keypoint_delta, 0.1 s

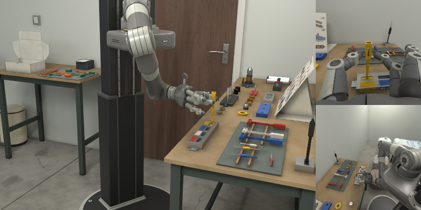R 244 429 1534, 88 4 -47, -47 1 -88, 30, tips 0 -28 175, 30 107 171, 0 25 178, -30 106 171. Base. Camera 556, 0 28 96, 100 -2 0

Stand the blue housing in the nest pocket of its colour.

R500500500502499504498500496t500499501i500512492m500502500r500515489
